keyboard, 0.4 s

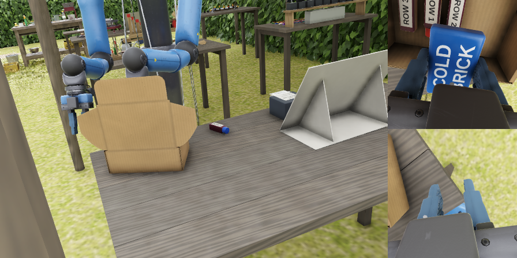R -437 421 1086, -2 95 -31, -100 0 6, 31. L -205 419 1071, 1 100 1, -99 1 12, 60. Base. Camera 536, -4 39 92, 99 11 0

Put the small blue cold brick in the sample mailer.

L> a50 f1 s22 q1 x4
